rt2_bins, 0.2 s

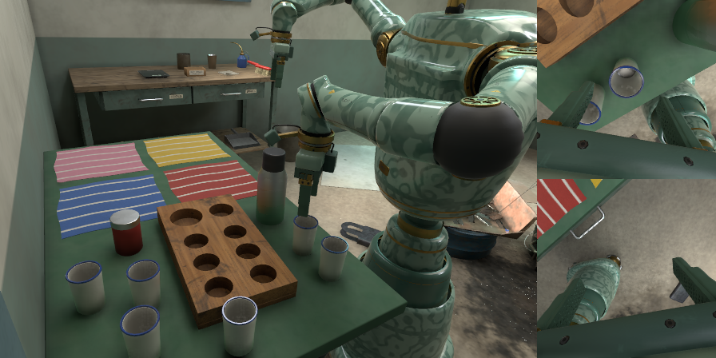R 405 -388 1062, 5 0 -100, 0 -100 0, 110. L 405 192 933, -1 0 -100, -42 -91 0, 79. Base. Camera 581 804 1297, -13 -88 -45, -99 11 6

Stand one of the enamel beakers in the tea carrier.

0 128 128 128 128 128 128 0 127 130 123 128 128 128 72 128 128 128
